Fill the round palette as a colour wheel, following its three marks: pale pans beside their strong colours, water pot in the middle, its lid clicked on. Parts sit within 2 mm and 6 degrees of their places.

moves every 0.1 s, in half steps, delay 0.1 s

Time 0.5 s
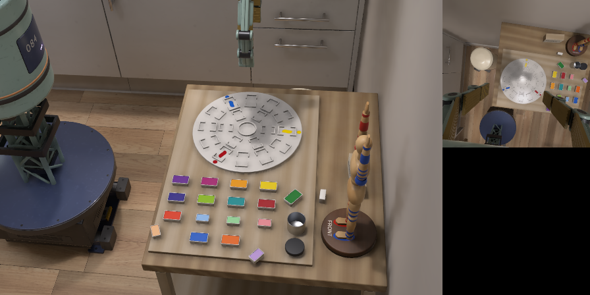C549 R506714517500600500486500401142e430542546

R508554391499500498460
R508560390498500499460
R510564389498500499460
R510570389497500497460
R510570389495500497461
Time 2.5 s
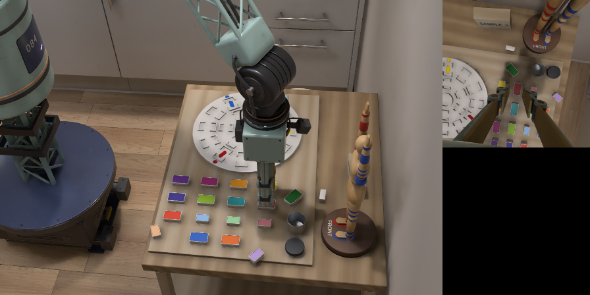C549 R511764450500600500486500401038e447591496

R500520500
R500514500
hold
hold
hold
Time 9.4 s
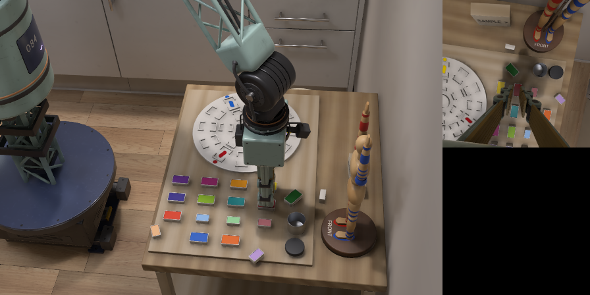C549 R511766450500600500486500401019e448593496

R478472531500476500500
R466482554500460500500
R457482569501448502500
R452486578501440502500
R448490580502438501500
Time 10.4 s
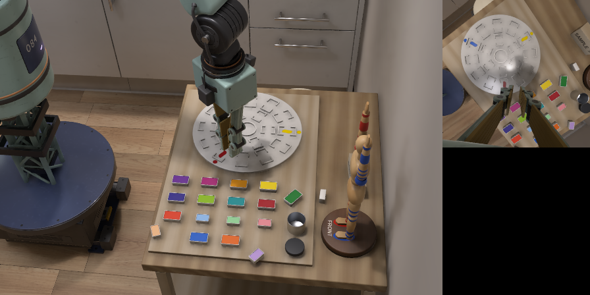C549 R491758482501600499565498424019e442569513

R478516531503476503500
R490520515503488503500
R497522505
R502518499
R499510498
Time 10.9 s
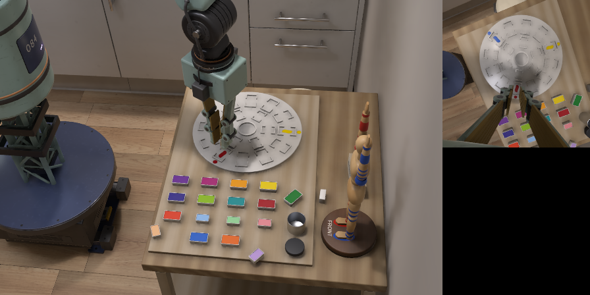C549 R486762490500600500579500439019e443570515

R499504498
R500502500
hold
hold
R510490485500512500519
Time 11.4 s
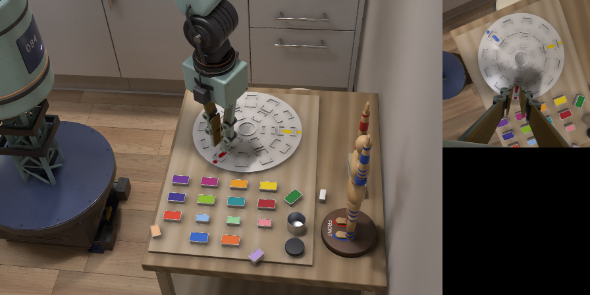C549 R486763490500600500579500438019e444571514

R522482467500526500500
R534480446500540500500
R545486431500552500500
R550490419500560500500
R551492419499562498500
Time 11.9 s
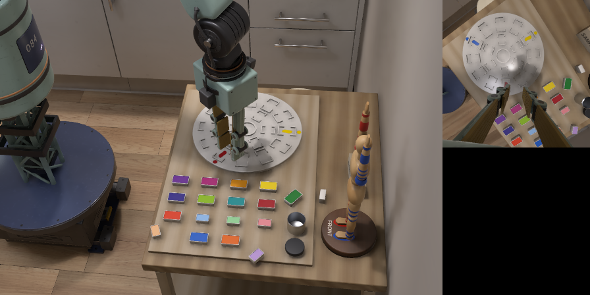C549 R493760479499600500559501419038e443573510

R553496418498562499500
R551500419498562499500
R547508426498556499500
R540510436495548497500
R532512451495536497500
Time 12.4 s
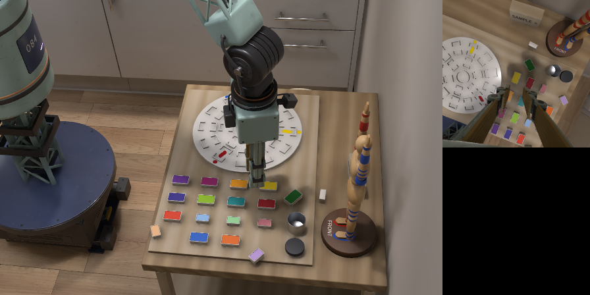C549 R505759460499600502510502401038e445584500

R522514467497524497500
R510520485497512497500
R503524497
R501516502
R500504500
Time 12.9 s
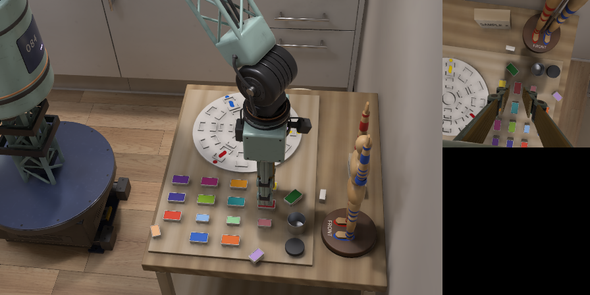C549 R511763450499600501486501401038e447592496

hold
hold
R500510500
R500518500
R500522500
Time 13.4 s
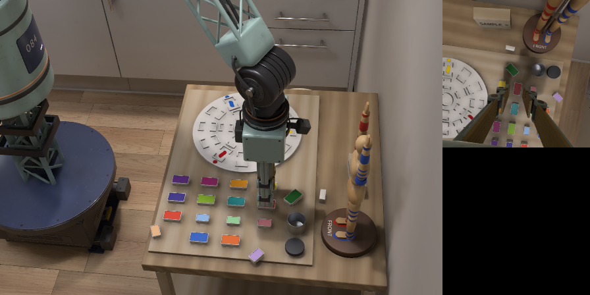C549 R511764450500600500486500401038e447592496

R500514500
hold
hold
hold
R500500500500500500481
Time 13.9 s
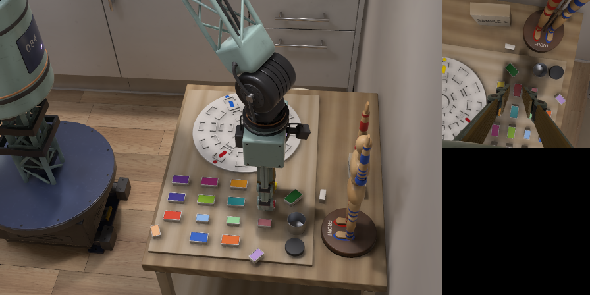C549 R511768450500600500486500401038e448594495

hold
hold
hold
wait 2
R500498500
R500480500
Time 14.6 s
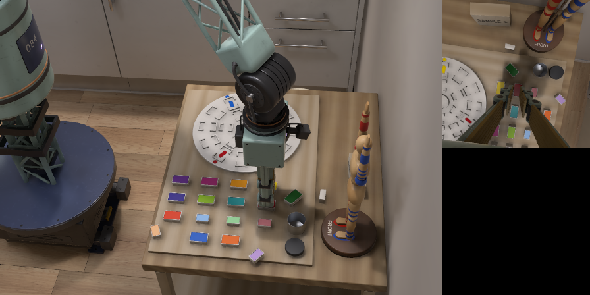C549 R511768450500600500486500401019e448594495

R497462503500498500500
R490460515500488500500
R480472533500476500500
R467482553500460500500
R455482569501448502500
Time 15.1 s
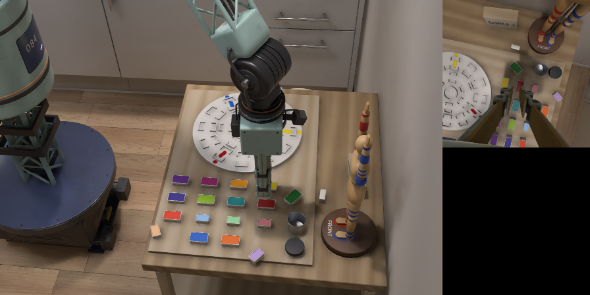C549 R510761453500600500492500400019e445587498

R450486579501440502500
R447490582501438502500
R447494582501438502500
R448500580503438503500
R452504572504444505500
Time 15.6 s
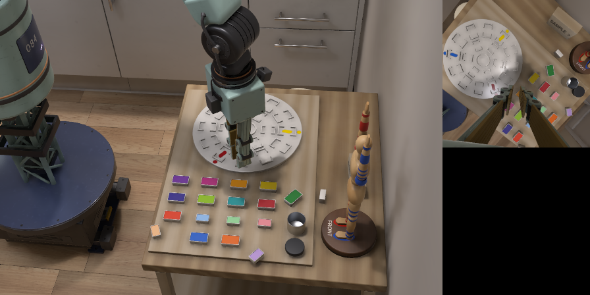C549 R496757474502600498547498412019e442573509

R458508564503450503500
R470510548503462503500
R480514531503476503500
R490520515503490503500
R495522506
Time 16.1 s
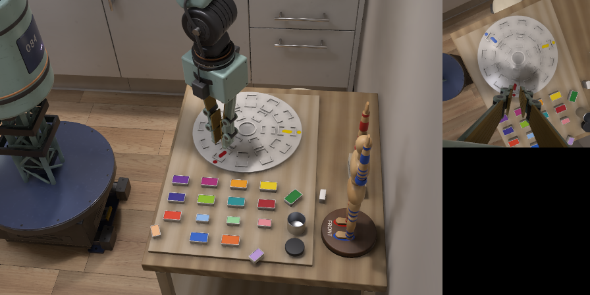C549 R487759489501600499578499437019e442568515

R500518500
R502510499
R502504499500500500500
hold
hold
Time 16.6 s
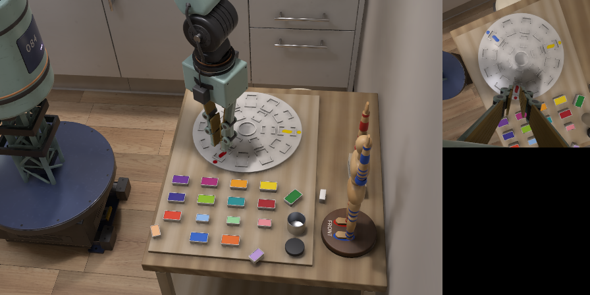C549 R486763490500600500579500438019e444571514

hold
R508492485500512500519
R522482467500526500500
R534480444500540500500
R545484431500552500500
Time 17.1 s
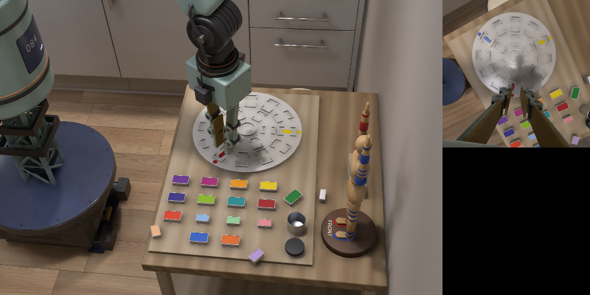C549 R489761485500600500570500429031e443571513

R550490421500560500500
R553492418499562498500
R553496418498562499500
R551502419498560499500
R547508426497556497500
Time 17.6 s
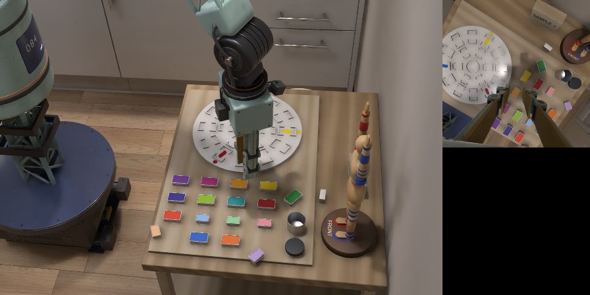C549 R501758466499600501527501404038e444579504

R539510435497548497500
R530510452497536497500
R522516469497524497500
R510520485495512497500
R503522495
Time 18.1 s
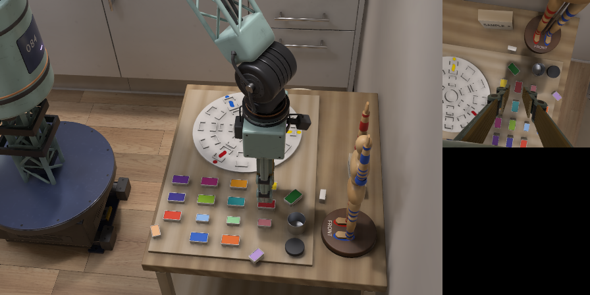C549 R511761451499600502487502401038e446590497

R501516502
hold
hold
hold
R500510500
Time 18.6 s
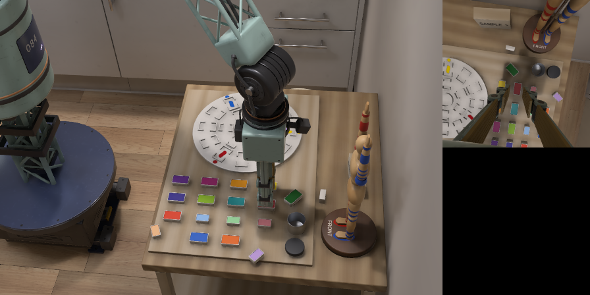C549 R511764450500600500486500401038e447591496

R500520500
R500522500
R500512500
R500504500
hold
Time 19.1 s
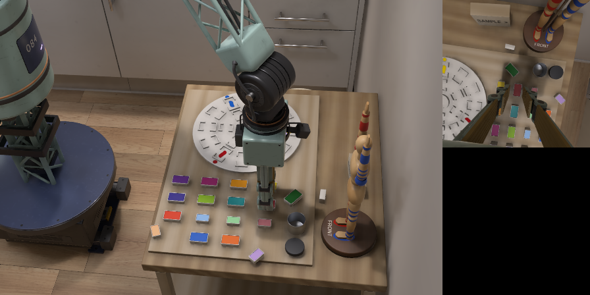C549 R511767450500600500486500401038e448594496

hold
hold
R500500500500500500481
hold
hold
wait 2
